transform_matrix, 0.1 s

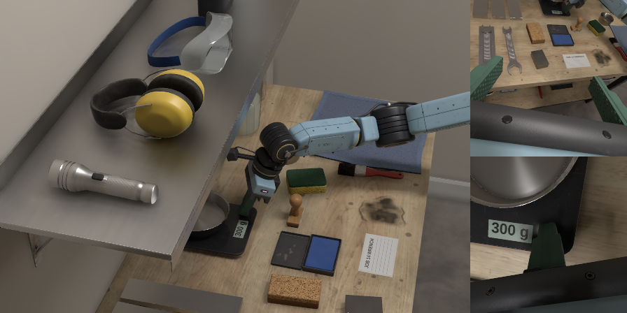R 552 -534 33, 35 -14 -92, -41 -91 -1, 0. L 378 73 303, 35 -80 -49, -91 -42 4, 110. Camera 1250 683 1278, -38 -69 -61, -87 49 -1
right matrix: 0.842 -0.409 0.353 0.552 -0.383 -0.912 -0.144 -0.534 0.381 -0.014 -0.925 0.033; gripper: 0.000
left matrix: 0.236 -0.907 0.350 0.378 -0.428 -0.420 -0.800 0.073 0.872 0.039 -0.487 0.303; gripper: 0.110

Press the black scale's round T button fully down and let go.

right matrix: 0.843 -0.409 0.350 0.551 -0.383 -0.912 -0.143 -0.534 0.378 -0.014 -0.926 0.053
left matrix: 0.236 -0.906 0.350 0.378 -0.428 -0.420 -0.800 0.073 0.872 0.039 -0.488 0.303
